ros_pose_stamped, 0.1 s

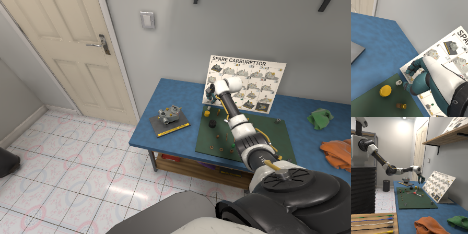R 560 -516 91, 5 -1 -100, 98 -19 5, 24, tips 15 28 124, 23 67 125, 6 67 125, -10 40 66, -21 39 59. Base. Head -26 49. Camera 68 -40 694, 58 -28 -76, -43 -90 0
pose: {position: {x: 0.5602, y: -0.5156, z: 0.0912}, orientation: {x: 0.771, y: 0.637, z: 0.015, w: 0.020}}
gripper: {position: 0.0242}
thumb: {thumb_x: 0.0153, thumb_y: 0.0279, thumb_z: 0.1235}
index: {index_x: 0.0232, index_y: 0.0669, index_z: 0.1252}
middle: {middle_x: 0.0062, middle_y: 0.0672, middle_z: 0.1247}
ring: {ring_x: -0.0099, ring_y: 0.0405, ring_z: 0.0662}
little: {little_x: -0.0214, little_y: 0.0387, little_z: 0.0594}
base: {forward: 0.0000, left: 0.0000, turn_left: 0.000}
head: {pan: -0.448, tilt: 0.851}

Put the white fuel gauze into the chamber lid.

pose: {position: {x: 0.5601, y: -0.5175, z: 0.0689}, orientation: {x: 0.765, y: 0.643, z: 0.015, w: 0.019}}
gripper: {position: 0.0296}
thumb: {thumb_x: 0.0153, thumb_y: 0.0244, thumb_z: 0.1240}
index: {index_x: 0.0233, index_y: 0.0693, index_z: 0.1252}
middle: {middle_x: 0.0063, middle_y: 0.0690, middle_z: 0.1248}
ring: {ring_x: -0.0100, ring_y: 0.0408, ring_z: 0.0662}
little: {little_x: -0.0212, little_y: 0.0385, little_z: 0.0591}
head: {pan: -0.446, tilt: 0.851}
